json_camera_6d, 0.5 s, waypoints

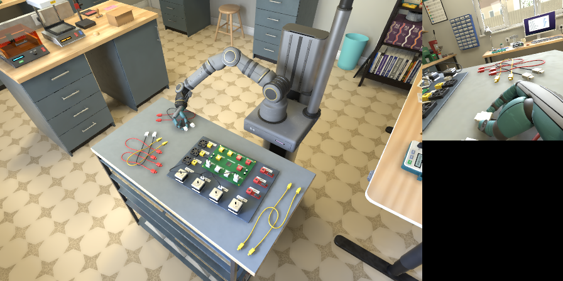R -134 -67 1286, 53 84 -11, -81 46 -37, 5, tips 14 27 104, 13 52 105, 5 37 60. Base. Camera 1758, -5 -68 -73
{"arm": {"position": [-0.134, -0.067, 1.286], "rotation": [0.263, -0.280, -0.923, -0.809, 0.458, -0.369], "gripper": 0.005, "thumb": [0.014, 0.027, 0.104], "index": [0.013, 0.052, 0.105], "middle": [0.005, 0.037, 0.060]}, "base": [0.000, 0.000, 0.000]}

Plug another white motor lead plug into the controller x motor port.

{"arm": {"position": [-0.129, -0.084, 1.252], "rotation": [0.262, -0.277, -0.924, -0.809, 0.459, -0.367], "gripper": 0.000, "thumb": [0.013, 0.033, 0.102], "index": [0.013, 0.045, 0.103], "middle": [0.005, 0.037, 0.055]}, "base": [0.000, 0.000, 0.000]}
